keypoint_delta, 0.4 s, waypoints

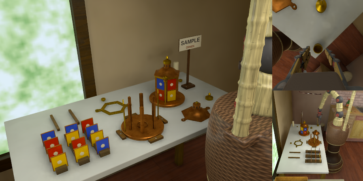R 532 597 1165, 0 100 1, 26 -1 97, 59. Base. Camera 1444, -2 43 90, 100 5 0

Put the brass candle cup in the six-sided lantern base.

R501521501502501499501501500 B500500500
